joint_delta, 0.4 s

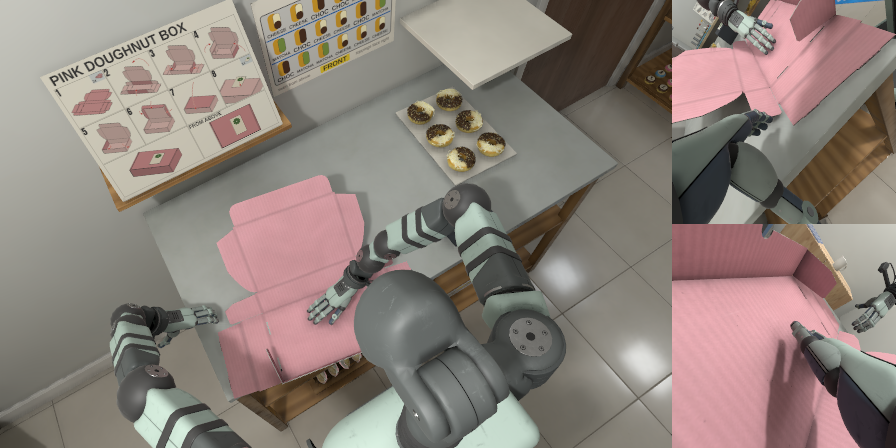R joints 84 27 44 88 7 -11 -113, 436 -76 791, 1 -1 -100, 5 100 -1, 25, tips 47 87 62, 22 121 81, 4 128 86, -14 121 82. L joints 85 27 31 41 6 -58 -121, 565 295 840, 0 13 -99, 2 99 13, 81, tips 12 31 89, 18 -110 90, 3 -111 91, -10 -111 88. Torso joints 813. Base. Camera 28 95 1987, 46 -21 -86, -51 -86 -7

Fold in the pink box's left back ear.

R502480490493529508509485i500500500m505480517r500500500 L412424532332488456544500t500500500i500500500m500500499r500500500 B500500500
